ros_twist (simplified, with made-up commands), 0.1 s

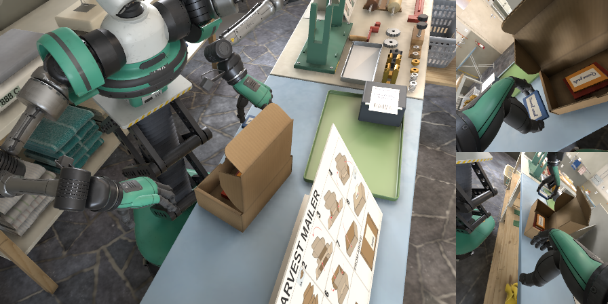R 443 -284 124, -1 0 -100, 3 100 0, 70, tips 15 4 124, 21 90 125, 4 89 125, -13 90 122, -28 92 108. L 413 99 109, -1 0 -100, -94 -34 1, 64, tips 15 -7 124, 24 -86 126, 6 -86 125, -10 -42 56, -22 -42 51. Base. Camera 938 -422 784, -54 42 -73, 68 72 -9

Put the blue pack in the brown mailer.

right_twist: {linear: {x: 0.000, y: 0.000, z: 0.000}, angular: {x: 0.00, y: 0.00, z: 0.00}}
right_gripper: {position: 0.070}
right_thumb: {thumb_x: 0.000, thumb_y: 0.000, thumb_z: 0.000}
right_index: {index_x: 0.000, index_y: 0.000, index_z: 0.000}
right_middle: {middle_x: 0.000, middle_y: 0.000, middle_z: 0.000}
right_ring: {ring_x: 0.000, ring_y: 0.000, ring_z: 0.000}
right_little: {little_x: 0.000, little_y: 0.000, little_z: 0.000}
left_twist: {linear: {x: -0.034, y: -0.208, z: 0.003}, angular: {x: 0.00, y: -0.02, z: -0.27}}
left_gripper: {position: 0.050}
left_thumb: {thumb_x: 0.000, thumb_y: 0.000, thumb_z: 0.000}
left_index: {index_x: 0.000, index_y: 0.000, index_z: 0.000}
left_middle: {middle_x: 0.000, middle_y: 0.000, middle_z: 0.000}
left_ring: {ring_x: 0.000, ring_y: 0.000, ring_z: 0.000}
left_little: {little_x: 0.000, little_y: 0.000, little_z: 0.000}
cmd_vel: {linear: {x: 0.000, y: 0.000}, angular: {z: 0.00}}
